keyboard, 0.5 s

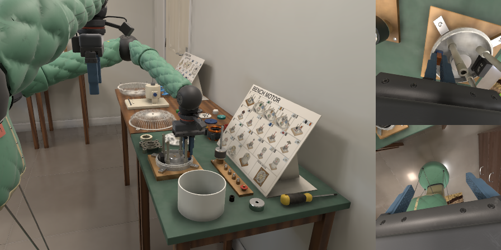R -225 171 733, 0 100 0, 22 0 -98, 110. L 13 483 1002, 0 100 0, -95 0 -30, 9. Camera 540, 1 35 94, 100 -3 0

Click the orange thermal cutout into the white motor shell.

L> f8 x9
